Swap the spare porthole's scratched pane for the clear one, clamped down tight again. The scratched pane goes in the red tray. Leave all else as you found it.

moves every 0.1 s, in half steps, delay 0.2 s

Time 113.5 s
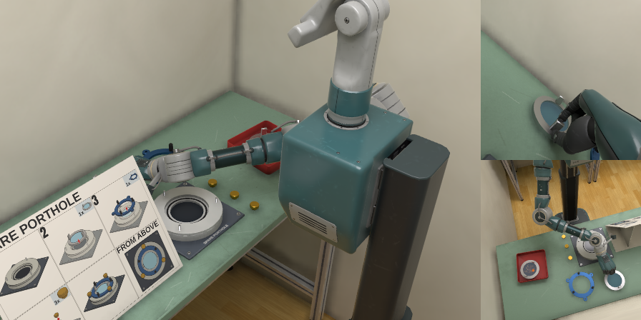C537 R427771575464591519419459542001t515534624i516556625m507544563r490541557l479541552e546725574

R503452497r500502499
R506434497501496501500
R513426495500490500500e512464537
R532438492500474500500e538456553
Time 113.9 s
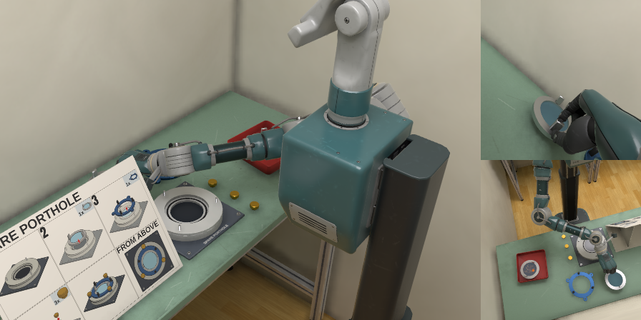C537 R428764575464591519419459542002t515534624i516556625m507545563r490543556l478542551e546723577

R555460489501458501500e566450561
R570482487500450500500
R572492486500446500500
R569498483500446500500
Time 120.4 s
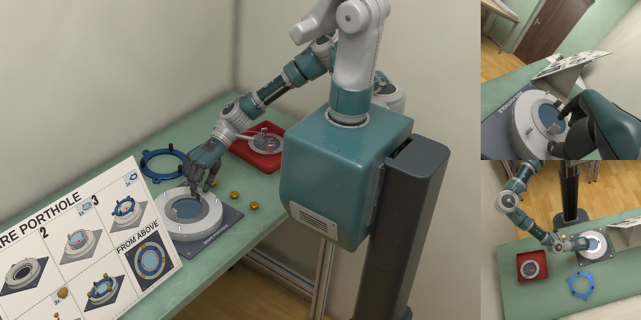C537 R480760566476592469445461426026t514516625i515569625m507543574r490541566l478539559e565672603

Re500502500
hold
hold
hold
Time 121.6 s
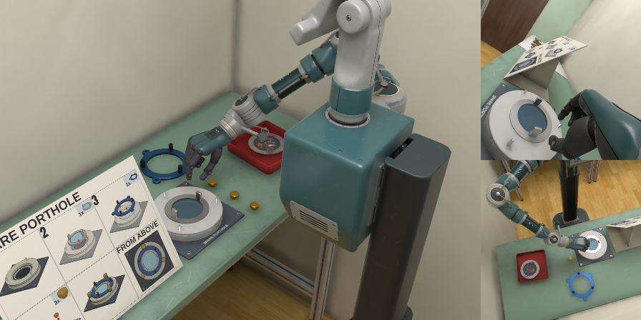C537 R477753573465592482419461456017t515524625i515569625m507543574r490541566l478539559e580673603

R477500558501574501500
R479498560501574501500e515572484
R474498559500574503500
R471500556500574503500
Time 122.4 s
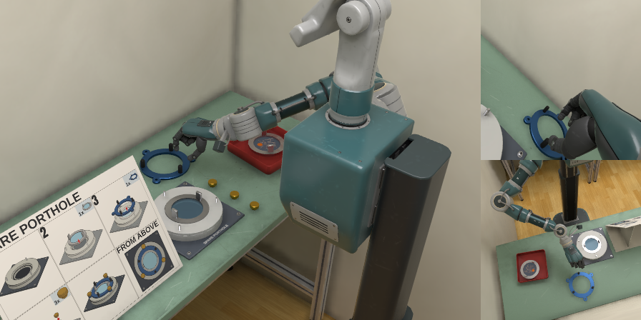C537 R466754599465592520421460546017t515524625i515569625m507543574r490541566l478539559e579697598

R494544506501512501500
R500536497
R500526497
R500514497
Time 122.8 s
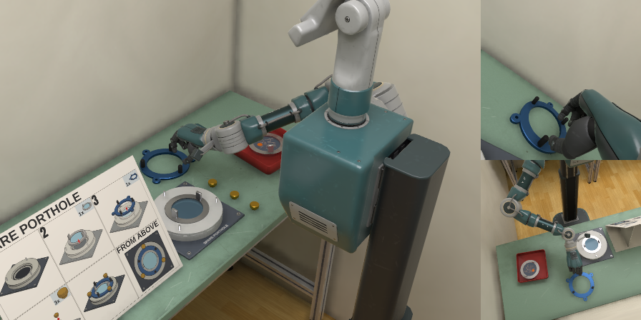C537 R464763603469591526431459559017t515524625i515569625m507543574r490541566l478539559e573704596

hold
hold
hold
R500510497
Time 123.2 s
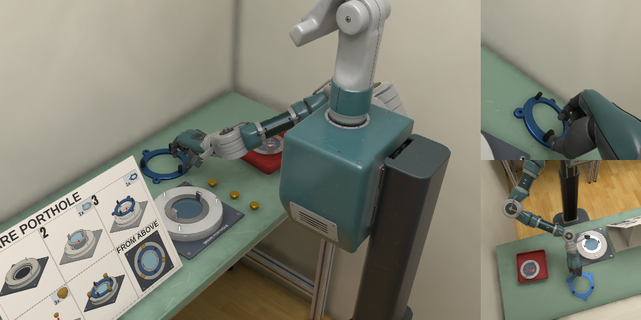C537 R464766603469591527431459559017t515524625i515569625m507543574r490541566l478539559e573705595

R499522499
R500528500
R500524500
R500520497
R500516497
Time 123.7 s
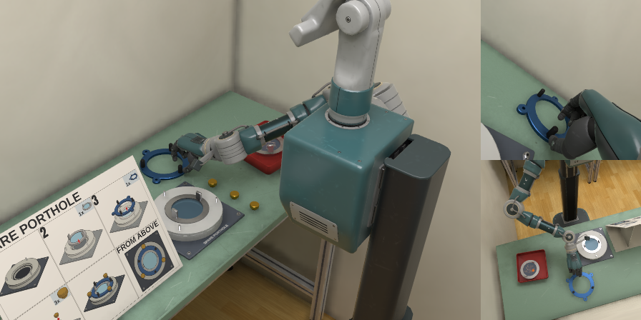C537 R464770603469591527431459559017t515524625i515569625m507543574r490541566l478539559e573707594

hold
hold
hold
R501500499500500497500t500504500i500495500
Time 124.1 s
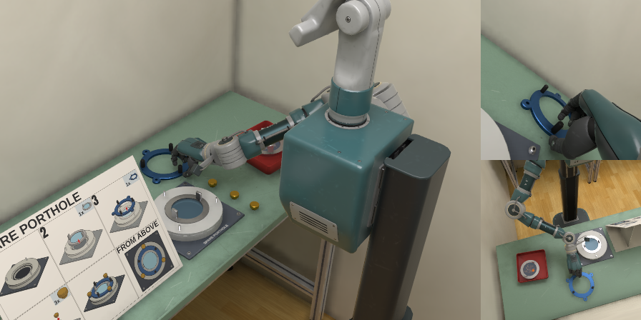C537 R464773603469591527431459559017t515524625i515569625m507543574r490541566l478539559e572708593

R500498500
R500498500500500497500t500505500i500495500
Rt499505500i500495500e496492504
Rt499505500i500495500
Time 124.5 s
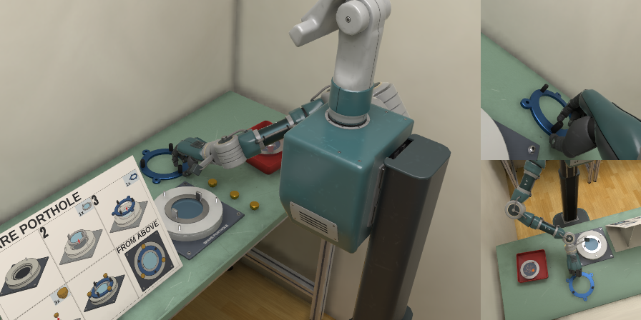C537 R464773603470592526430460559011t516528625i515565626m507543574r490541566l478539559e572708594

Rt499505500i500495500
Rt500500499i501494500
Rt500499500i501494500
Rt501505499i501496499
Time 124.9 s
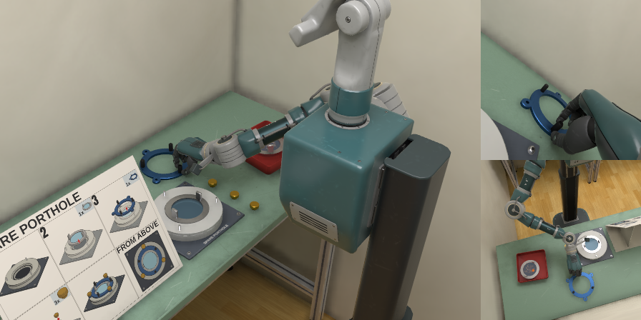C537 R464773603470592526430460559005t515532625i515560626m507543574r490541566l478539559e571707594

R501500496501500501500t501509498i501494497m500500498r500500498l501500498
R501500496503500503500m500500497r500500497
R501498496506500508500t500508498i501492497m500500497r500500497l501500497
R501496496507500510500m500500497r500500497
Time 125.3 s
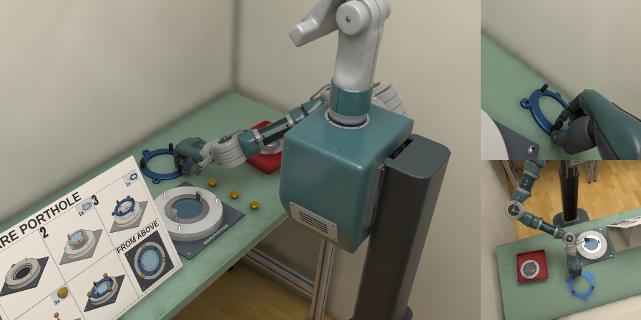C537 R464773603470591527430460559003t515534624i516558625m507544572r490541564l479539558e572707594

R501492496507500510500m500500497r500500497l500500498
R500488497507500507500t501508498i502491497m500500497r500500497l500500498
R500486497m500500497r500500497l500500498
R500482497i501490497m500500497r500501498l500501498
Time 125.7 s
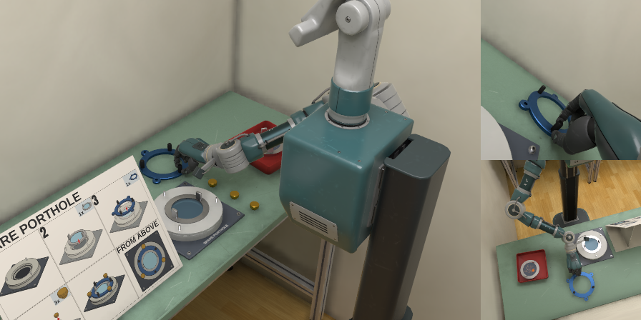C537 R464773603465589530433454557003t514534624i516559626m507544569r490540561l479540555e573709593

R500476497t502509498m500500497r500501498
R503470497501500501500i501489497l500501498
R503468497t502511497i502489496m500501498r500501498
R501470496t502512497i502488496l500501499
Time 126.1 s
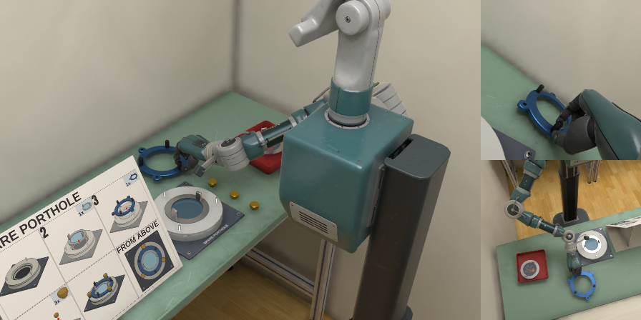C537 R464768603464588532433452557003t514533624i516558626m507544565r490541558l478541553e574708594

R498480496t502513496l500501499
Rm500500499r499501499
hold
hold
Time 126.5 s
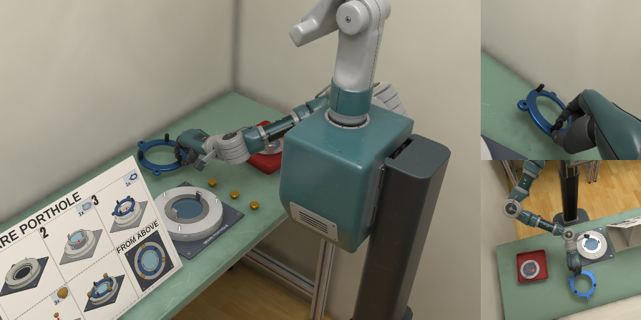C537 R464765603464588532433452557003t514534624i516558626m507545563r490542556l478542551e575707594

R501484499
R500470497e504482510
R501454496e505476513
R504450484e509478511
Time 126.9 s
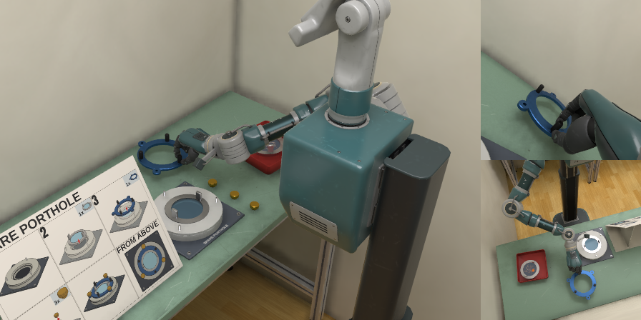C537 R464762603464588532433452557003t514534624i516558626m507545563r490543556l478542551e575705595

R513452460e511486505
R524466434e511498500
R531482413500502500500e506512494
R533494405500504500500e498522490
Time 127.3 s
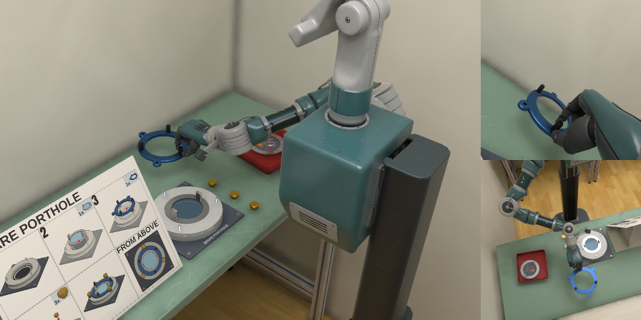C537 R467753596464588532433452557003t514534624i516558626m507545563r490543556l478542551e577702597

R532500400e493528487
R533502402500502500500e488532483
R532502406499504499500e486534483
R531500410e483534481
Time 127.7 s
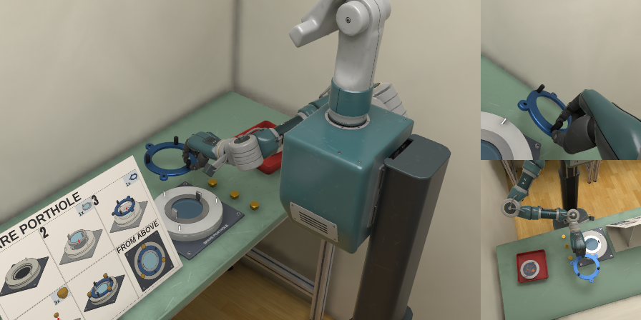C537 R474753577465588532434452558003t514534624i516558626m507545563r490543556l478542551e576707594

R529500417e481534479
R527500423501502499500e480534478
R524500432e480532478
R521500437500502500500e481530476
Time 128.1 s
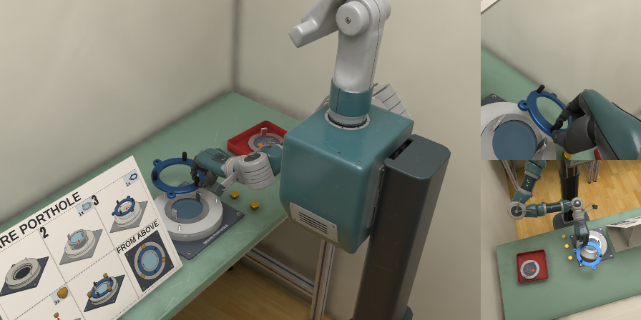C537 R481753561466588532435453560003t514534624i516558626m507545563r490543556l478542551e572715590

R519500446500502500500e484528479
R516500452e484524479
R513502460e487520482
R512506467500502500500e491516486
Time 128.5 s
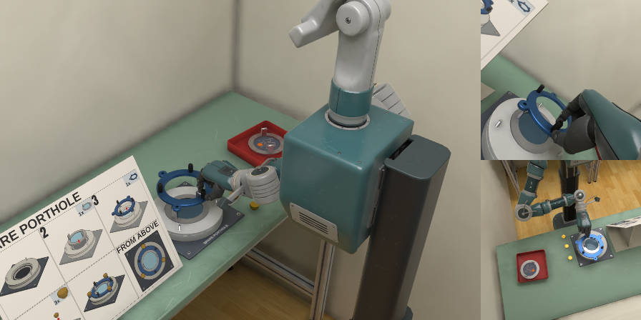C537 R484753551467589532435454561003t514534624i516558626m507545563r490543556l478542551e569719586

R508512480
R501512490
hold
R500502497
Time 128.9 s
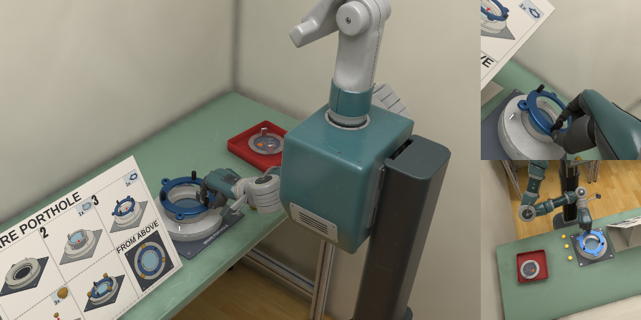C537 R486755546468589532436454561003t514534624i516558626m507545563r490543556l478542551e567723583

hold
hold
R500506494501498501500
R498514493501496501500
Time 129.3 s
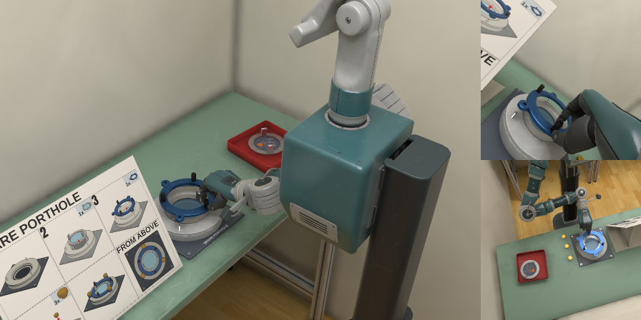C537 R486755546468589532436454561003t514534624i516558626m507545563r490543556l478542551e567723582

R500516494501496501500t504512496
R501512496
R500506497
R500502497
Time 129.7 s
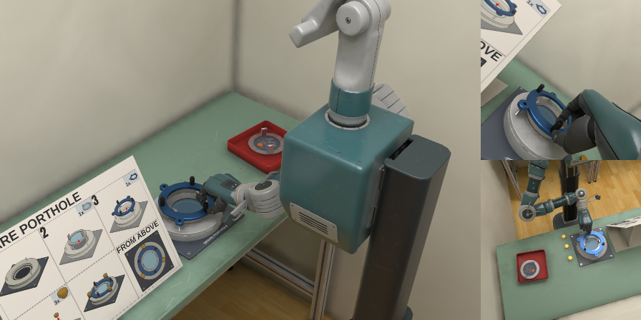C537 R486758545467589532435454560003t515534624i516558626m507545563r490543556l478542551e567724582

hold
Rt501512496
hold
R500498497504494498500
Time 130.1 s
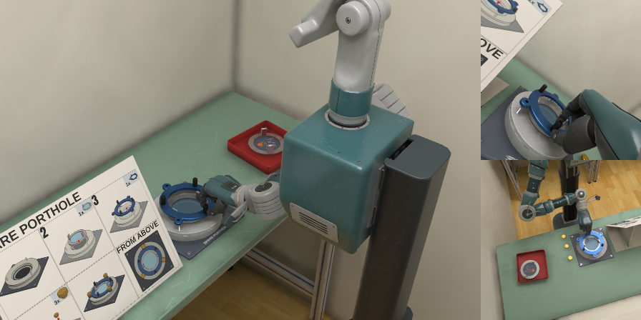C537 R486759545466589532435454560003t516534624i516558626m507545563r490543556l478542551e568724582

R500498497507488496500
R500498497506490497500
R500498497
hold
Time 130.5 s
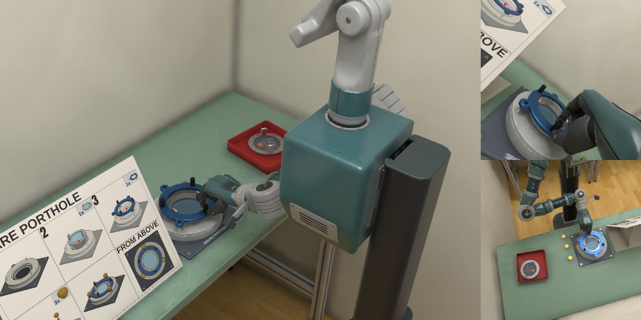C537 R486759545467588532430454555003t515534624i516558626m507545563r490543556l478542551e568723583

hold
R501498496501504501500
R501498496500506503500
hold
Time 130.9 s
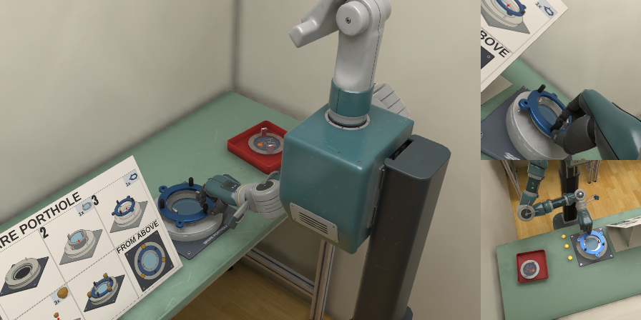C537 R486759545467588533431453555003t515534624i516558626m507545563r490543556l478542551e568723583

hold
R499500499501502501500
R497502497499504501500
R497504497
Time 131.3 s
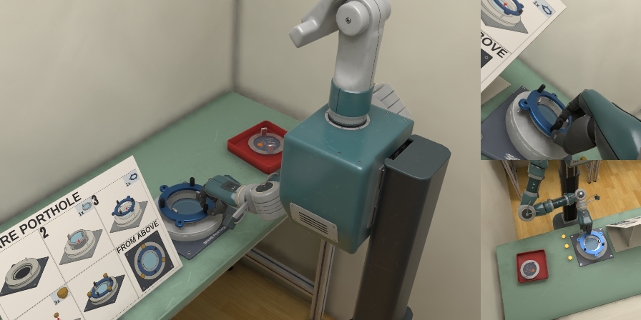C537 R486759545467588533432453557003t515534624i516558626m507545563r490543556l478542551e568724582

R500506497
R501508499501500501500
R503510497
hold
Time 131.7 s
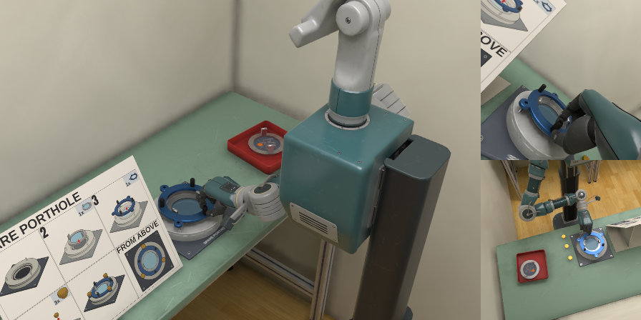C537 R485760545467588533433453558002t515534624i516558626m507545563r490543556l478542551e568724582

hold
R498500496
hold
R498498496
R498494496
R498490496
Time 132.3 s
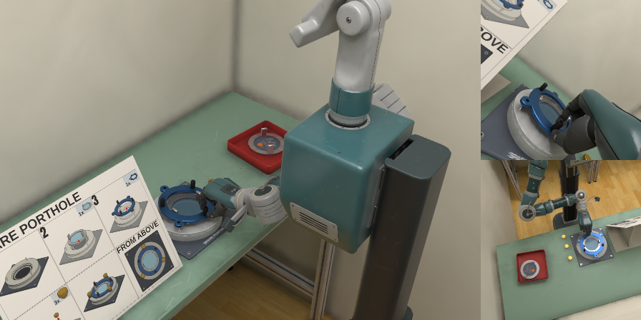C537 R486761545466588533434453558002t515534624i516558626m507545563r490543556l478542551e568725581

R500486494e496492507
R501484496
R500488497
hold
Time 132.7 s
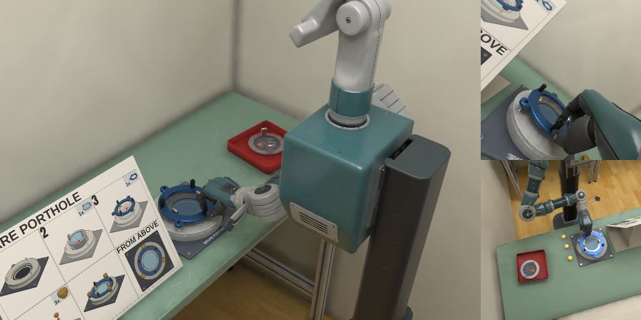C537 R486760545467588533433453558003t515534624i516558626m507545563r490543556l478542551e567724582

Rt501512497
hold
hold
R501500499503498500500
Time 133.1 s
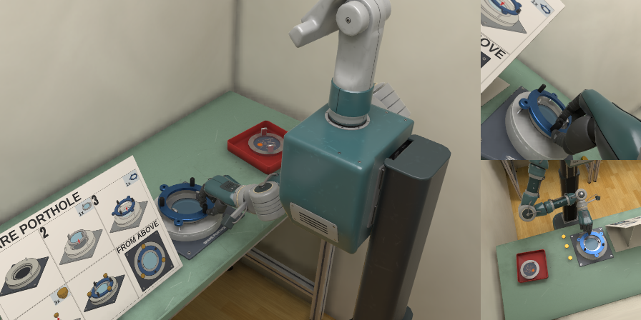C537 R485759545467588533433453558003t515534624i516558626m507545563r490543556l478542551e567724582

R503500497504496498500
R503504497
R501506499
R501508499
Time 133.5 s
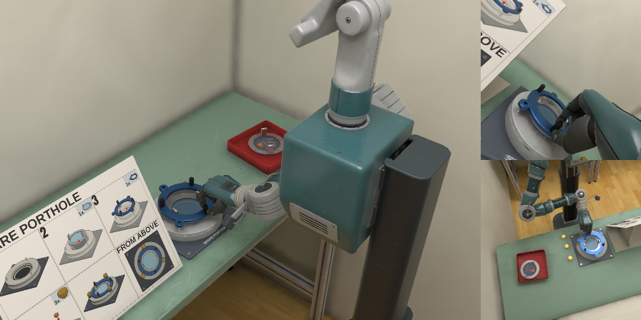C537 R486759545467588533432453556003t514534624i516558626m507545563r490543556l478542551e568723583

R500508497
hold
hold
hold
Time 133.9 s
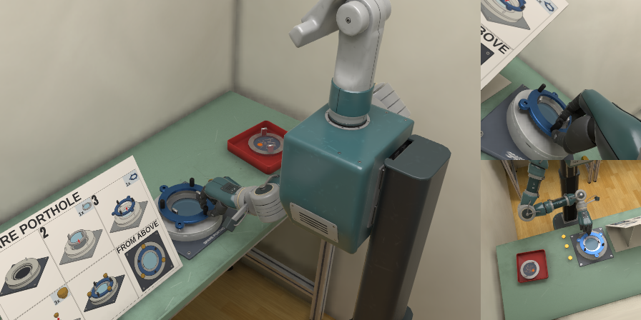C537 R486761545467588533432453556002t515534624i516558626m507545563r490543556l478542551e568724582

R501496499
R501492499
R501486499
R500482497
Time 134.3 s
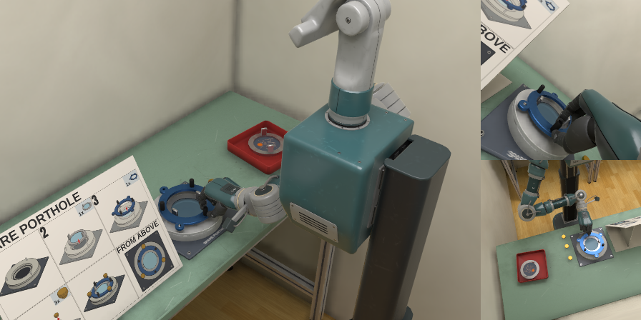C537 R486761545467588533432453556003t515534624i516558626m507545563r490543556l478542551e568724582

hold
hold
hold
hold
